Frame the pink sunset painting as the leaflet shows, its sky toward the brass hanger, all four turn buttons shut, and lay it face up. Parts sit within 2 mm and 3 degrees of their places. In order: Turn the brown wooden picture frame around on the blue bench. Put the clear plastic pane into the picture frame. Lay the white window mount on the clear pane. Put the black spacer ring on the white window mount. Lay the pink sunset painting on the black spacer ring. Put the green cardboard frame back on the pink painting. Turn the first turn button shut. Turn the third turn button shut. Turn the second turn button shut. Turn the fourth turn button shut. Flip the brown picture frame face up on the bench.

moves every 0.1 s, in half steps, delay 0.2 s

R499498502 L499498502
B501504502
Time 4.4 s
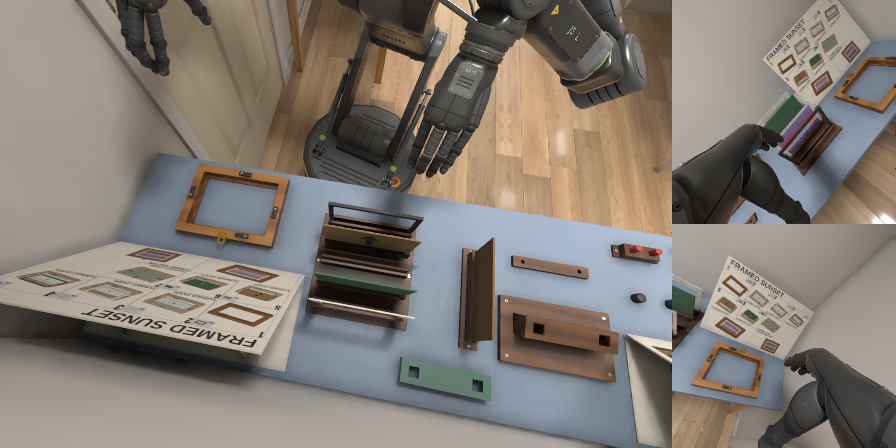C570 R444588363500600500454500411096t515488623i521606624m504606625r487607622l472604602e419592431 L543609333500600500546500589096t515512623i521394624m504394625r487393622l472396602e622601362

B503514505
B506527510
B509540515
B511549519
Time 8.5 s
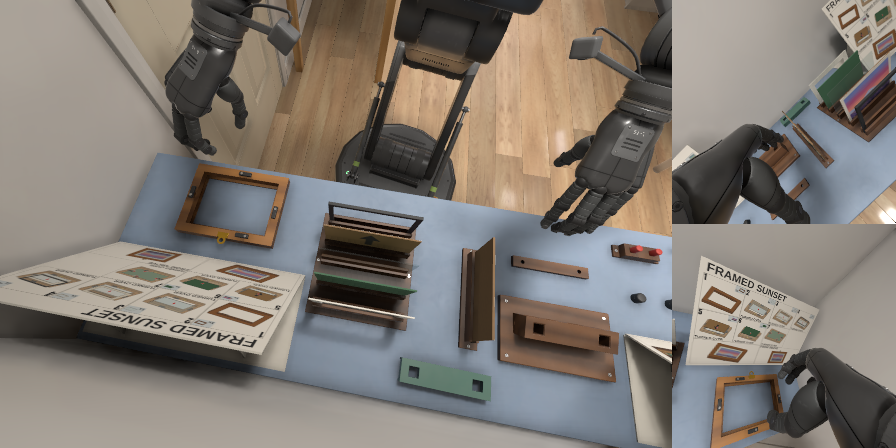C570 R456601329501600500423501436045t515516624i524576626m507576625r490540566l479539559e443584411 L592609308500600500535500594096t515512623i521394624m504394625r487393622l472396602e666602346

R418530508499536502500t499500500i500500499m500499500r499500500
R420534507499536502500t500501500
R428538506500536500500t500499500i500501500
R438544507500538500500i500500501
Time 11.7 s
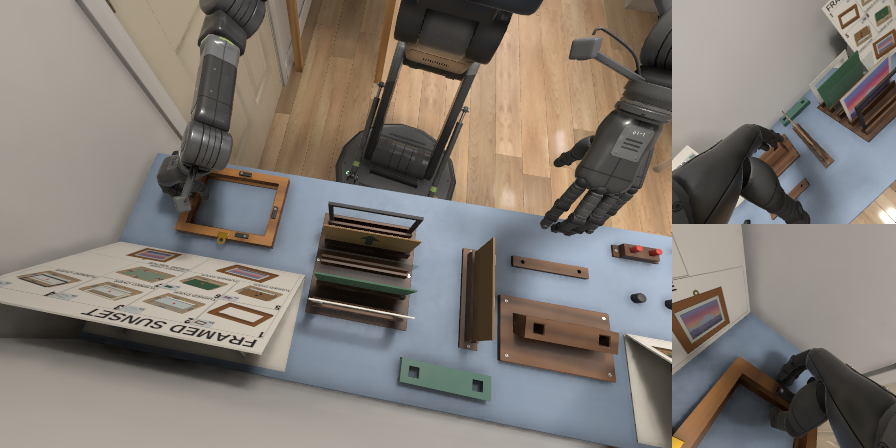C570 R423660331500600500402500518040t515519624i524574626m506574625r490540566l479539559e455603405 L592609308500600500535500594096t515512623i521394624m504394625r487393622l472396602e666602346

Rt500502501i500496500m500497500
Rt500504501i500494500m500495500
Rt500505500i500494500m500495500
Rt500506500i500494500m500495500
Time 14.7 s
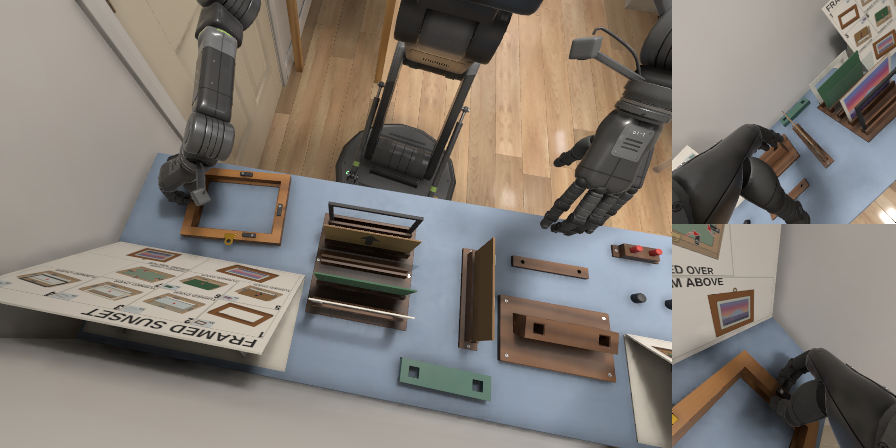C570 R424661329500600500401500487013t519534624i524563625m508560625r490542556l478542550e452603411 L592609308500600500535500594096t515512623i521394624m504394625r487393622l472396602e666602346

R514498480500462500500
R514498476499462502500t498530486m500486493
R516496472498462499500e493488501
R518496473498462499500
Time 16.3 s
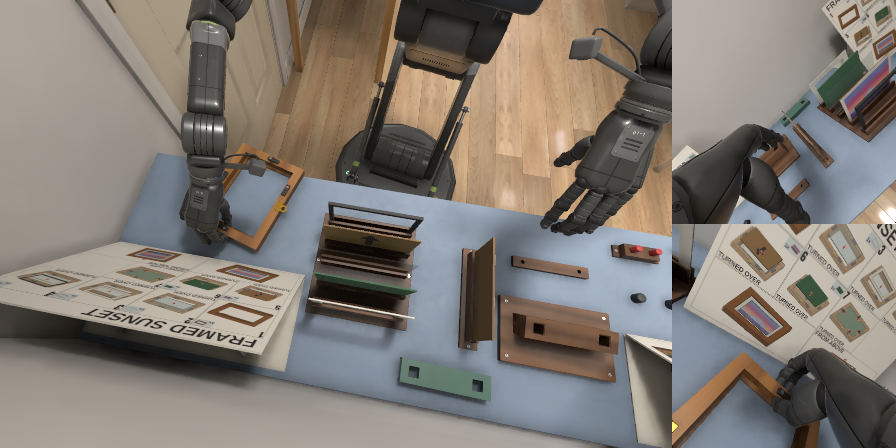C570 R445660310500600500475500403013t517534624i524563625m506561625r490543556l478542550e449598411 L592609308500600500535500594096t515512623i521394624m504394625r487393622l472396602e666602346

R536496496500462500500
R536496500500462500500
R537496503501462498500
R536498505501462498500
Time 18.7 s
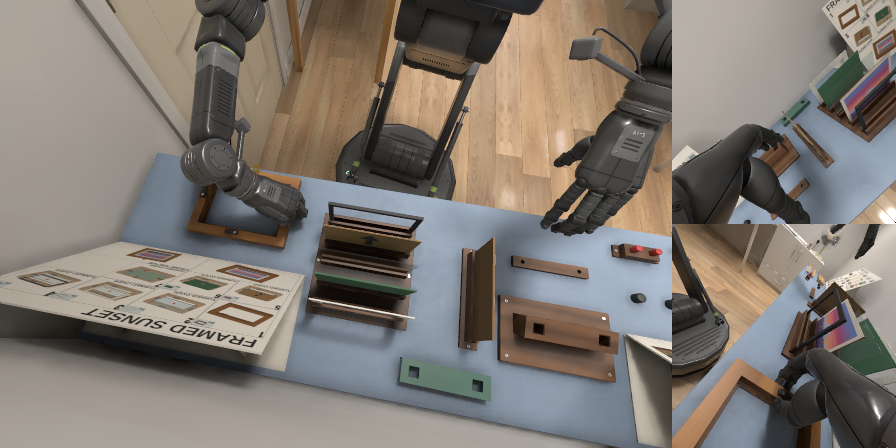C570 R478661321500600500598500481013t514533624i524562625m507562625r490543556l478542550e456598398 L592609308500600500535500594096t515512623i521394624m504394625r487393622l472396602e666601346

hold
R499498502500498500500
Rt501523491i499492497m499487494
Rt500508498i500497499m500495498
Rt500499500i500501500m500501500
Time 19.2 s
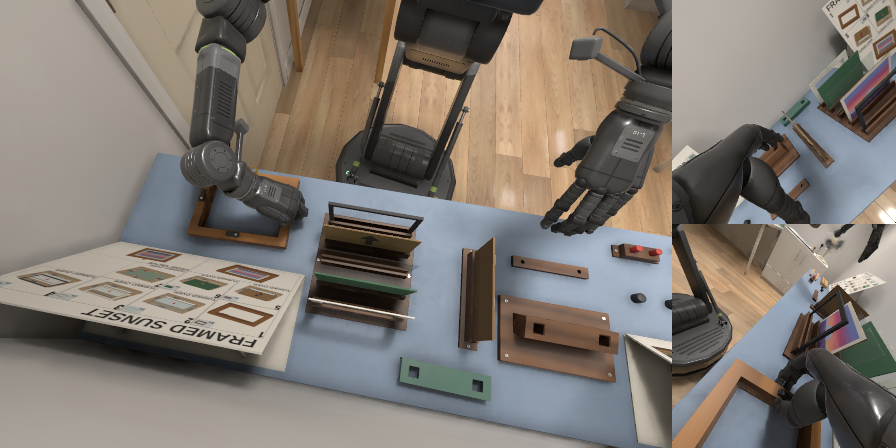C570 R477661321500600500599500483013t514533624i524562625m507562625r490543556l478542550e457597396 L592609308500600500535500594096t515512623i521394624m504394625r487393622l472396602e666601346

R501498503t500499500i500501500m500501500
Rt500499500i500502500m500502500
Rt500499500i500502500m500502500
Rt500494500i500505500m500505500r500499501l500499501
Rt500488499i500510500m500509500r500497503l501497503
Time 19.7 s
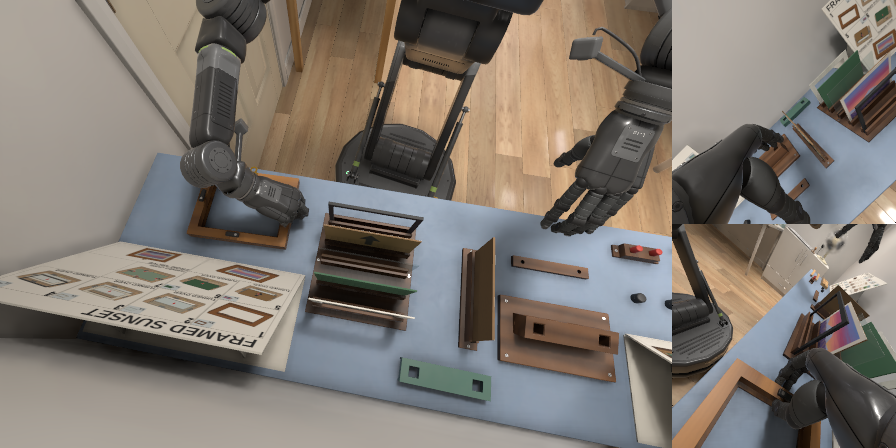C570 R478661321500600500599500483018t514530625i524564625m507564625r490543556l478542550e457597396 L592609308500600500535500594096t515512623i521394624m504394625r487393622l472396602e666601346

Rt501491500i500507500m499507500r500498506l500499504
Rl500499503
Rt501500500r500500503l501499505
Rr500500502l501499504
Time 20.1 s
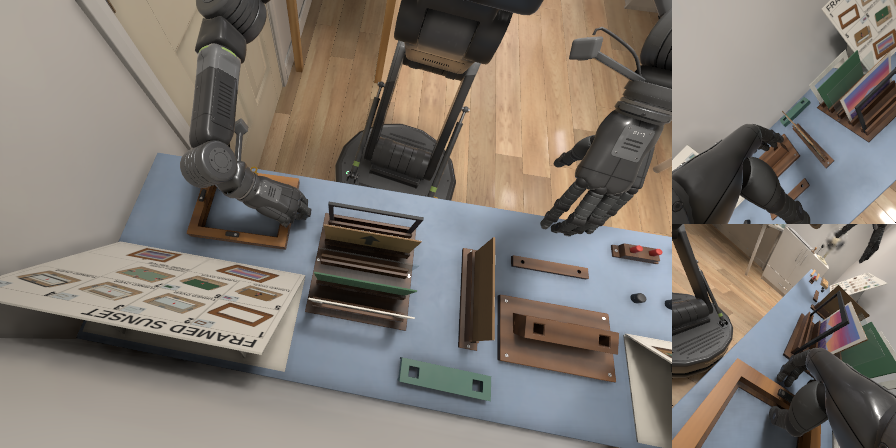C570 R478661322500600500599500483037t515520624i524572625m506572625r490540561l478540554e457597396 L592609308500600500535500594096t515512623i521394624m504394625r487393622l472396602e666601346

Rr500500502l501500504
Rr500500502l500500502
Rr500500502
Rr500500502
R499494502500502500500
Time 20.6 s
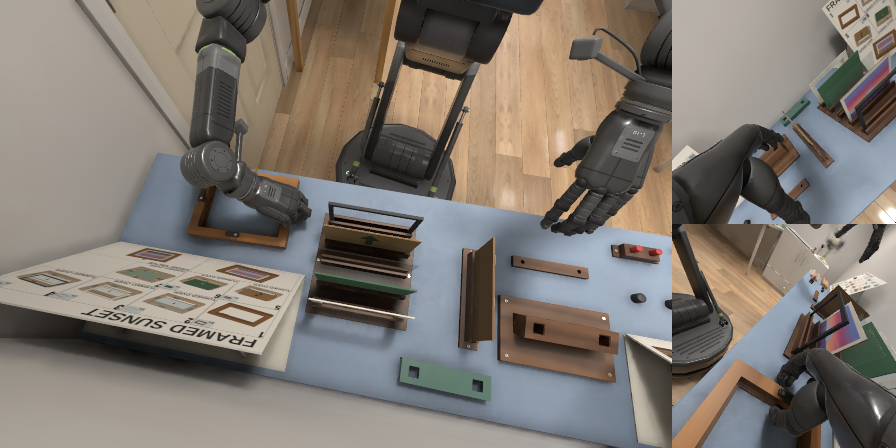C570 R478661322500600500599500483037t515521624i524572625m506573625r490540565l479539559e457598396 L592609308500600500535500594096t515512623i521394624m504394625r487393622l472396602e666601346

R499474502500506500500
R501448503500512500500t500502500i499497500m500497500
R504428502500522500500t500505500i499495500m500495500
R506418501500530500500m500495500
R509422500500534500500t500504500i500496500m500496500
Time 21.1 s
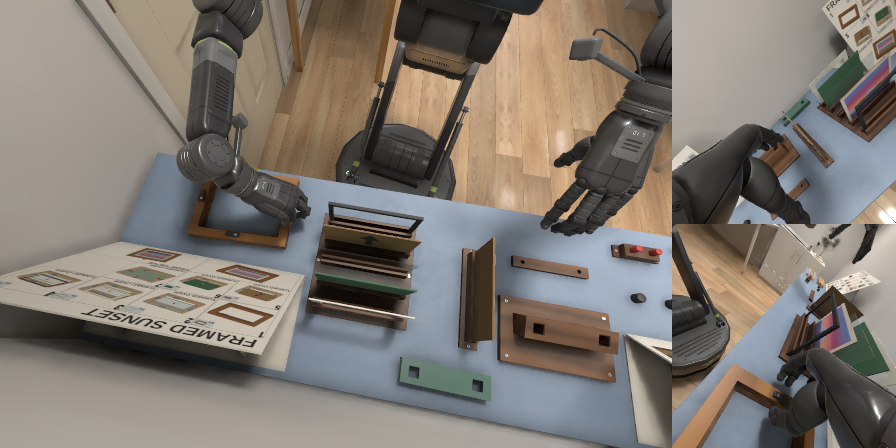C570 R478654322500600500597500477034t515522624i524571625m506571625r490540566l479539559e453595400 L592609308500600500535500594096t515512623i521394624m504394625r487393622l472396602e666601346

R510432498500536500500t500503499i500499499m500498499e473472527
R512438499500536500500t501512497i500494499m500494498r500500498l500501499
R512438499500536500500t500501500i500499500m500499500r500500501l500500501
R513438500500536500500t500509498i500496499m500495498r500500499l500500499
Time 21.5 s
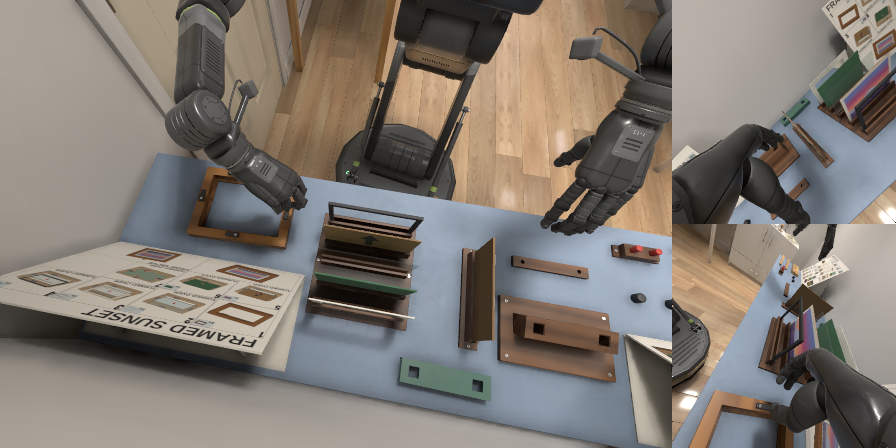C570 R479638321500600500588500452024t515527624i523566625m506566625r490540566l479539559e447589406 L592609308500600500535500594096t515512623i521394624m504394625r487393622l472396602e667601346

R514440498500536500500t499495502i500502501m500503501r500500501l500500501
R516446495499536497500
R521454490499538497500
R529470483500538500500
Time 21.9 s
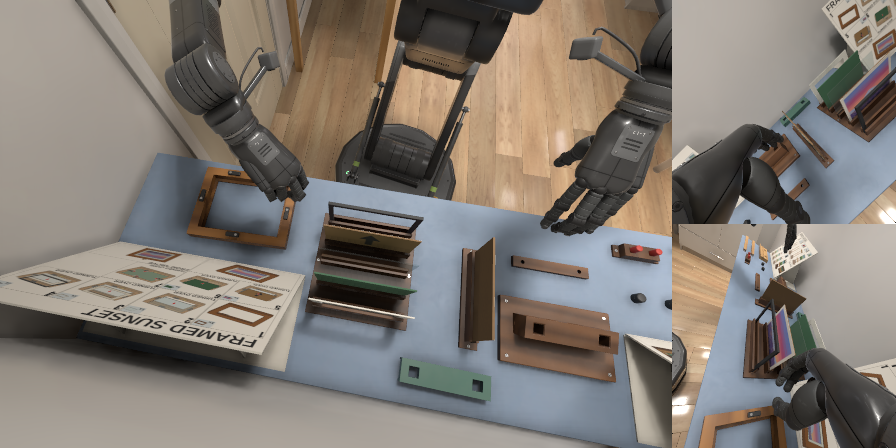C570 R482625320500600500572500430017t515532623i523564625m506564624r490540565l478539559e444585409 L592609308500600500535500594096t515512623i521394624m504394625r487393622l472396602e666601346

R538482474502536501500
R543494468500536500500
R545500464500536500500
R547502463500536500500
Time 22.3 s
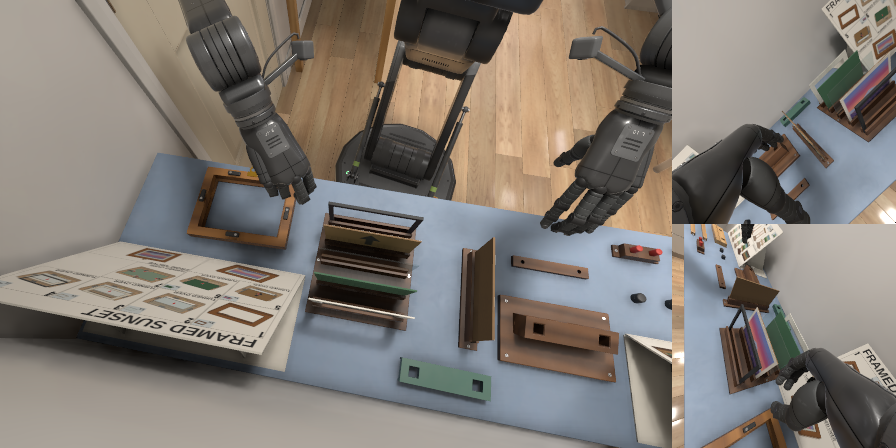C570 R489619316500600501549500413023t515528625i523566626m506566625r490540566l478539560e446584405 L592609308500600500535500594096t515512623i521394624m504394625r487393622l472396602e666601346

R549502464500536500500
R548502466499536502500e531504451
R547502465499538502500e537502449
R547502463498538499500
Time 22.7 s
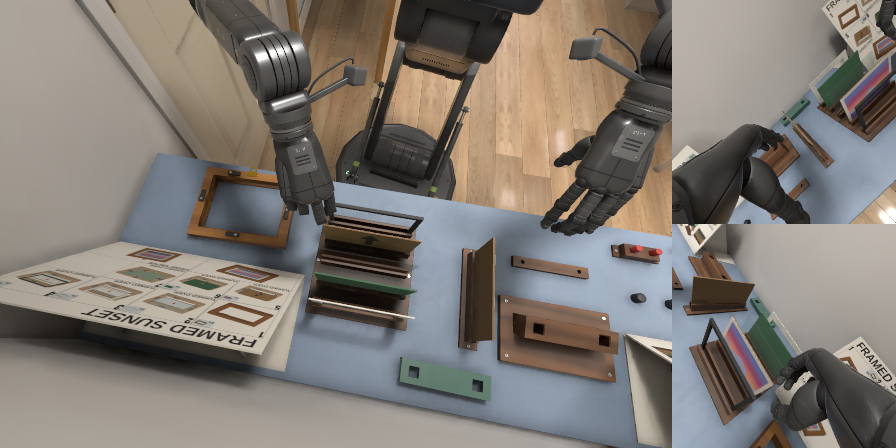C570 R498620308501600501527501404023t515528625i523566626m506566625r490540566l478539560e450585397 L592609308500600500535500594096t515512623i521394624m504394625r487393622l472396602e666601346

R547502463498536499500
R547504463500536500500
R547500463499534502500
R554502460499522502500
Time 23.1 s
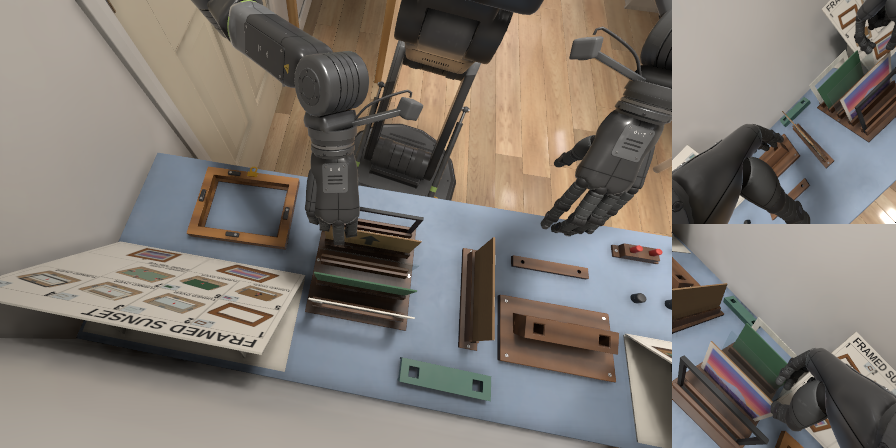C570 R510621299501600500496500400023t515528625i523566626m506566625r490540566l478539560e463587383 L592609308500600500535500594096t515512623i521394624m504394625r487393622l472396602e666601346

R557502457500510500500
R547502465
R532500476
R514500489
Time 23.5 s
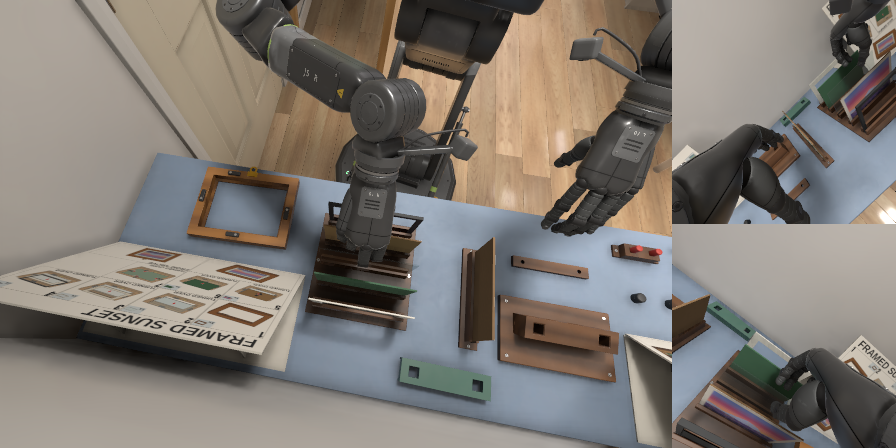C570 R522622290501600501481501402023t515528625i523566626m506566625r490540566l478539560e476587373 L592609308500600500535500594096t515512623i521394624m504394625r487393622l472396602e666601346

hold
R499498502
hold
hold
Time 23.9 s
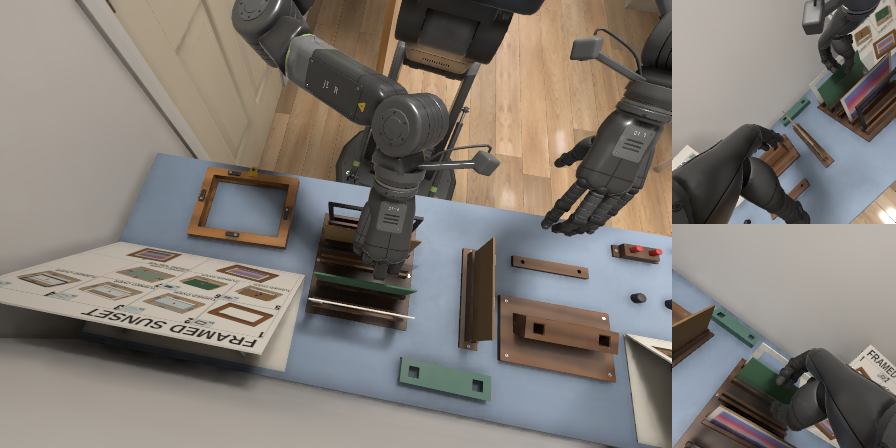C570 R525623287500600501481501402023t515528625i523566626m506566625r490540566l478539560e478587371 L592609308500600500535500594096t515512623i521394624m504394625r487393622l472396602e666601346

hold
R498510504e497500501
R498526504e496506503
R498532504500498500500
R498532504
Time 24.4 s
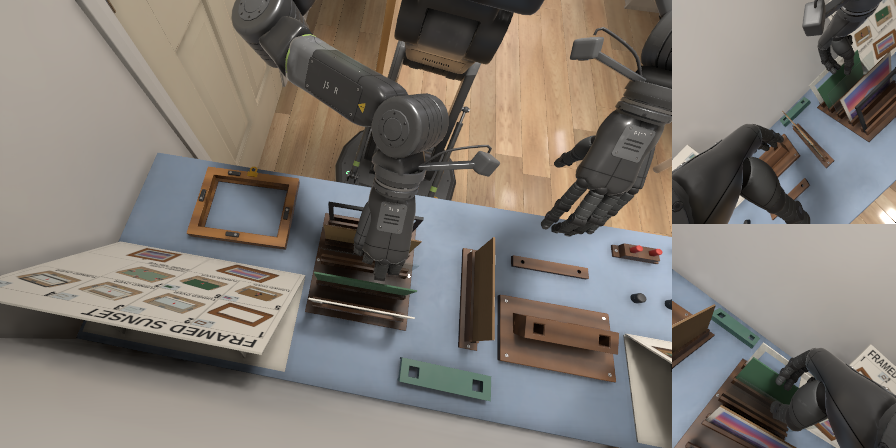C570 R525624287500600500481500402023t515528625i523566626m506566625r490540566l478539560e478587371 L592609308500600500535500594096t515512623i521394624m504394625r487393622l472396602e666601346

R498528504
R499522502
R499512502
hold
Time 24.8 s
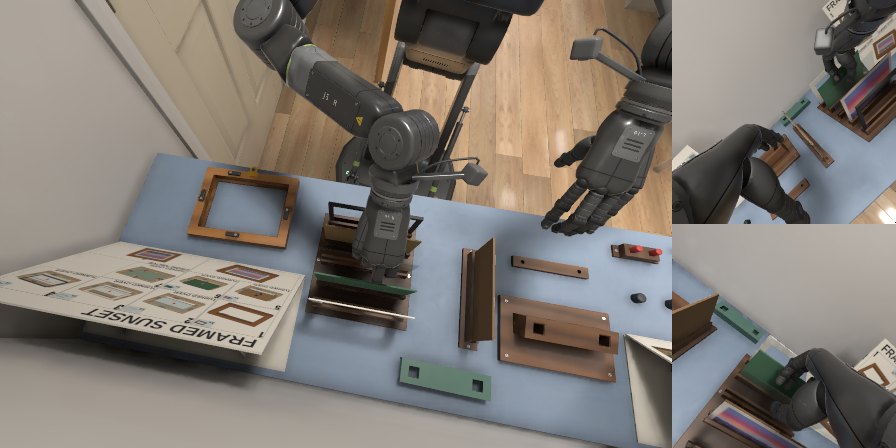C570 R525631287500600500482501402023t515528625i523566626m506566625r490540566l478539560e479590372 L592609308500600500535500594096t515512623i521394624m504394625r487393622l472396602e666602346

hold
Rt500504500i500497500m500498500
Rt500506500i500495500m500495500
Rt500506500i500494500
Rt500505500i500494500m500495500
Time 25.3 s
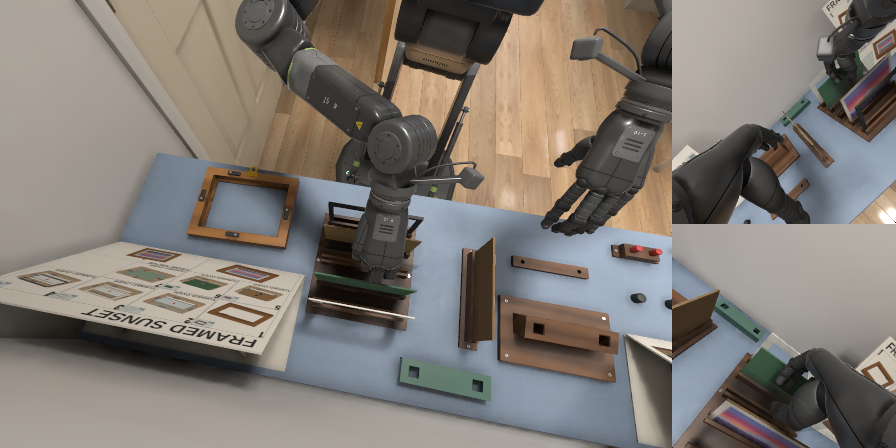C570 R525633287500600500482501402022t515529625i523565626m506566625r490540566l478539560e479591373 L592609308500600500535500594096t515512623i521394624m504394625r487393622l472396602e666602346

Rt500505500i500494500m500495500
Rt500505500i500494500m500495500
Rt500505500i500494500m500495500
Rt500505500i500494500m500495500
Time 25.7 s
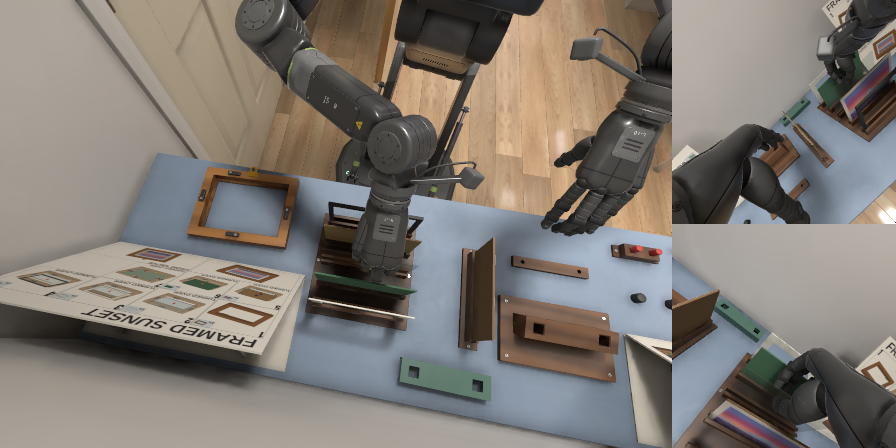C570 R525633287500600500482501402008t515536625i524558626m506560625r490540566l478539560e479591373 L592609308500600500535500594096t515512623i521394624m504394625r487393622l472396602e666602346

Rt500502500i500498499m500495500
Rt500504499i500496499m500500499
Rt501510497i499495498m500499499r500500499l501500499
Rt501515494i498492497m500496497r500500497l501500497
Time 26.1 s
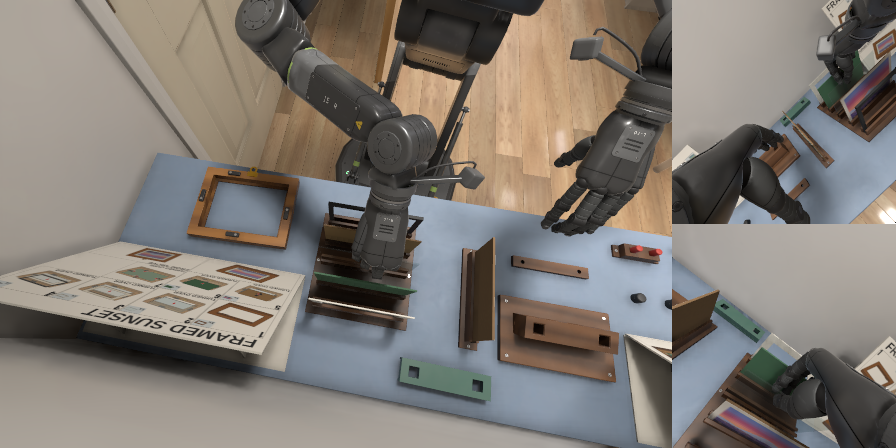C570 R525633287500600500482500402000t515539625i524553626m506554626r490540566l478539560e479591373 L592609308500600500535500594096t515512623i521394624m504394625r487393622l472396602e666602346

Rt501517494i497491496m500494497
Rt501515494i497490496r500500497l501500497
Rr500500497l501500498
R498498504r500500497l500500498
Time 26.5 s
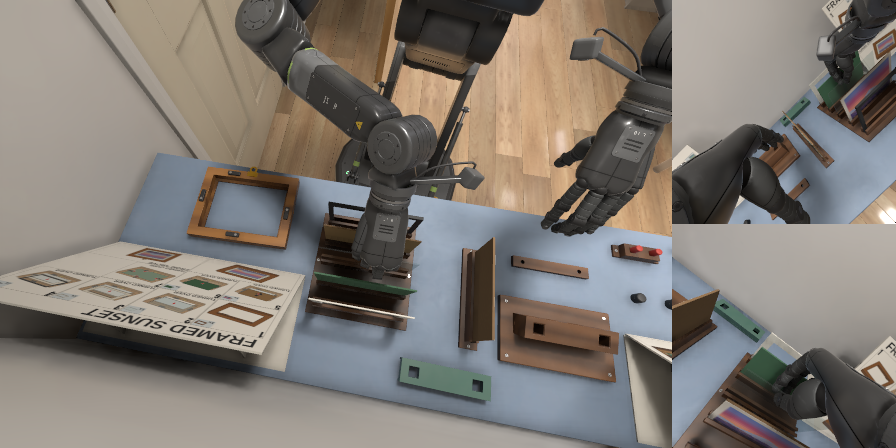C570 R525633287500600500482501402000t515541625i524553626m507554625r490540563l479539557e479591373 L592609308500600500535500594096t515512623i521394624m504394625r487393622l472396602e666602346

Rr500500497l500500498
hold
Rr500501497l500501498
hold
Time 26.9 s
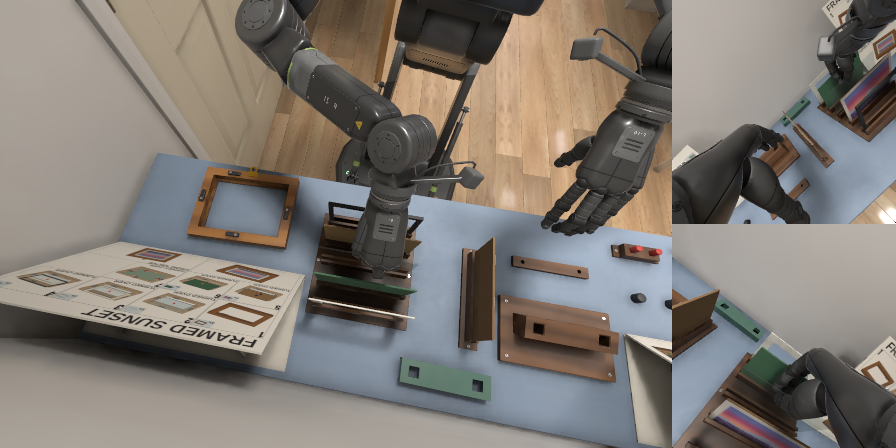C570 R525633287500600500482500402000t515541624i524553626m507554625r491540559l479540554e479591373 L592609308500600500535500594096t515512623i521394624m504394625r487393622l472396602e666602346

hold
R496474503r499501499l500501498
R496450503
R499432502
R499420502t502515495r500501499l500501499
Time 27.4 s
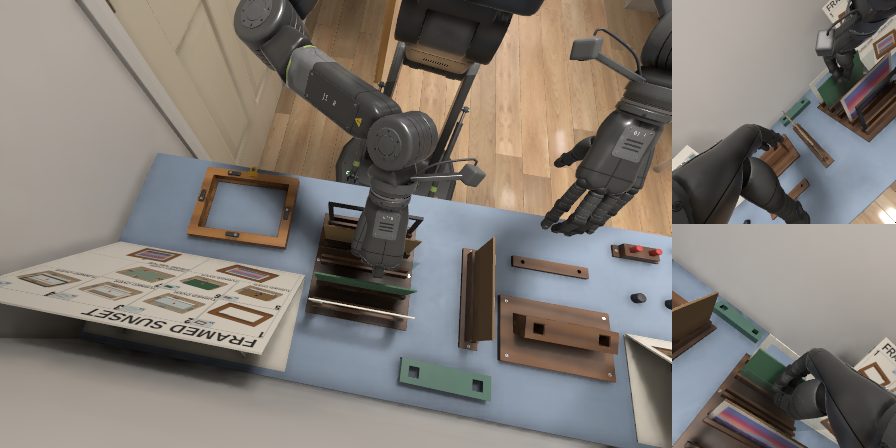C570 R525628287501600500482500402000t515541624i524553626m507554625r490541557l478541551e478589372 L592609308500600500535500594096t515512623i521394624m504394625r487393622l472396602e666602346

R501404503499498502500
R499394502e500442482
R493390505500500500500e496438487
R481398511500504500500e489446495
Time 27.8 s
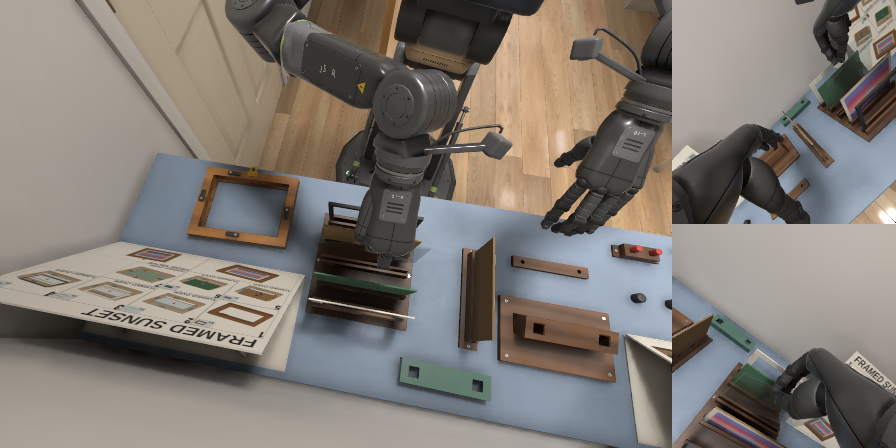C570 R525608287500600500483500401000t515541625i524552626m507554625r490542556l478542551e477579369 L592609308500600500535500594096t515512623i521394624m504394625r487393622l472396602e666602346

R450430524500508500500
R420464538500510500500
R402486547500512500500
R399494550501514498500
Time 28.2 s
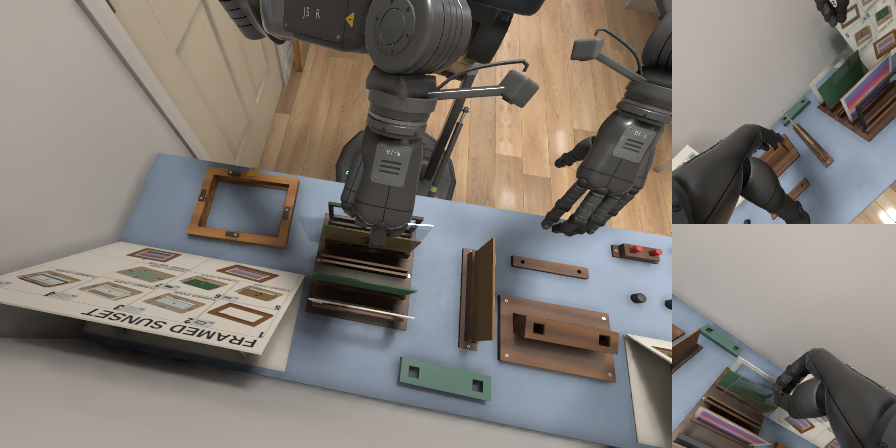C570 R515593292500600500478499402000t515541625i524552626m507554625r490542556l478542551e470572372 L592609308500600500535500594096t515512623i521394624m504394625r487393622l472396602e666602346

R400498548501514498500
R402498547500514500500e441500560
R405498546502514501500t503515494i498492497r500501500
R402496547502514501500
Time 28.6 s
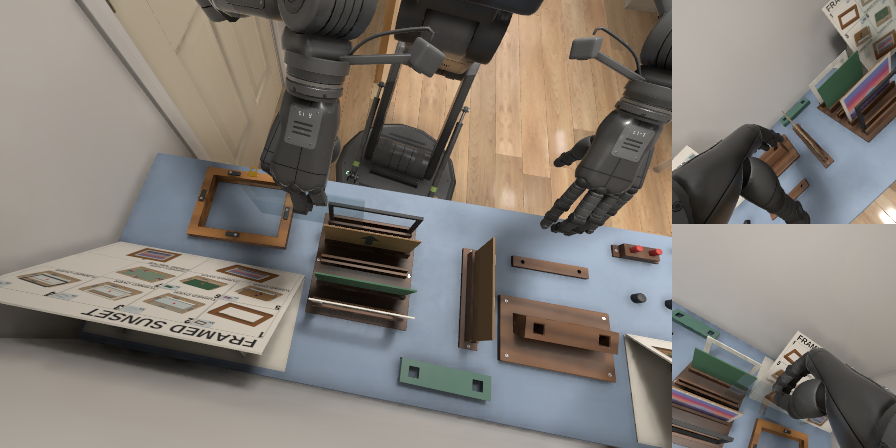C570 R495593300500600499469500405000t515541625i524552626m507554625r490542556l478542551e460574381 L592609308500600500535500594096t515512623i521394624m504394625r487393622l472396602e666602346

R400500548500514500500
R402506547500514500500
R409524544502512501500
R420546538502510501500
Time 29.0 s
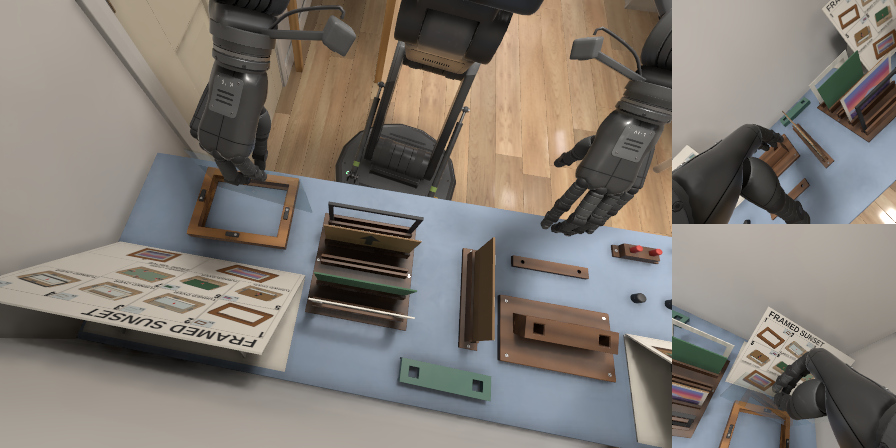C570 R471593311500600499458500409000t515541624i524552626m507554625r490543556l478542551e446575399 L592609308500600500535500594096t515512623i521394624m504394625r487393622l472396602e667602346

R441572528500508500500e479522559
R463590520499506502500e487528547
R484596510e498534530
R496588503e504534520
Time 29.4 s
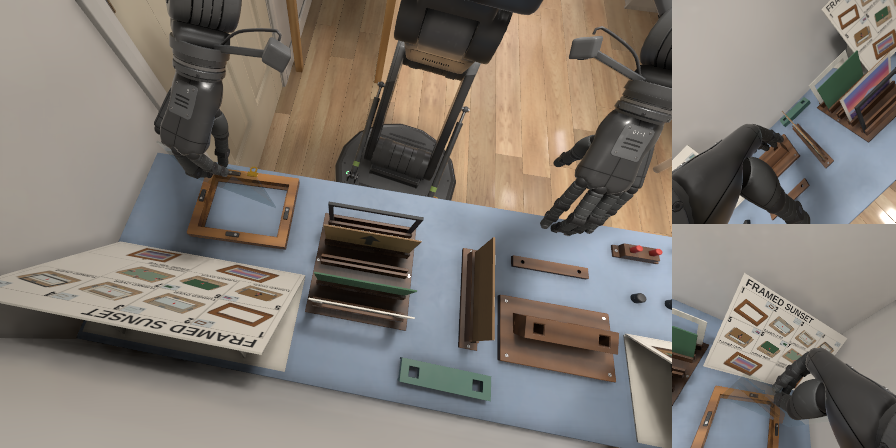C570 R458606317500600500453500412000t515541624i524552626m507554625r490543556l478542551e442578409 L592609308500600500535500594096t515512623i521394624m504394625r487393622l472396602e666601346

R502564501
R502542501
R501522503
hold
